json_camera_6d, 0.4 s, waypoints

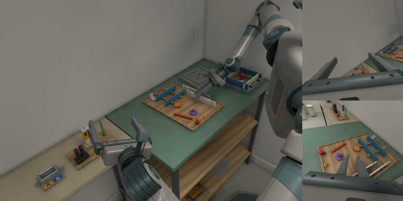R 274 -38 1386, -70 64 33, -15 -57 80, 29. L -122 74 749, -39 -45 80, 91 -4 42, 128. Base. Camera 901, -9 -80 -59
{"right": {"position": [0.274, -0.038, 1.386], "rotation": [-0.699, -0.514, -0.497, -0.149, -0.575, 0.805], "gripper": 0.029}, "left": {"position": [-0.122, 0.074, 0.749], "rotation": [0.159, -0.891, -0.425, 0.907, -0.038, 0.420], "gripper": 0.128}, "base": [0.000, 0.000, 0.000]}

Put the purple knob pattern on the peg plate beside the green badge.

{"right": {"position": [0.248, 0.027, 1.342], "rotation": [-0.604, -0.485, -0.632, -0.392, -0.510, 0.766], "gripper": 0.029}, "left": {"position": [-0.122, 0.074, 0.748], "rotation": [0.161, -0.891, -0.425, 0.907, -0.037, 0.420], "gripper": 0.128}, "base": [0.000, 0.000, 0.000]}
